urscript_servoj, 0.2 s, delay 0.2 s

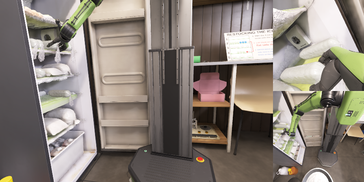R joints -42 58 71 -77 -143, 65 -763 1023, 21 -90 -37, -98 -21 -5, 58, tips 15 10 125, 21 83 125, 4 83 126, -12 84 122. Torso joints 915. Base. Camera 840 102 882, -92 -33 -19, -33 94 -5
servoj([-0.7330, 1.0209, 1.2476, -1.3385, -2.5015])
rq_move(102)
set_thumb([0.015, 0.010, 0.125])
set_index([0.021, 0.083, 0.125])
set_middle([0.004, 0.083, 0.126])
set_ring([-0.012, 0.084, 0.122])
set_torso([0.915])
set_base([0.000, 0.000, 0.0000])

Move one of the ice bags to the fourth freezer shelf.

servoj([-0.7447, 1.0126, 1.2796, -1.3630, -2.4908])
rq_move(103)
set_ring([-0.012, 0.085, 0.122])
set_base([0.000, 0.000, -0.0001])
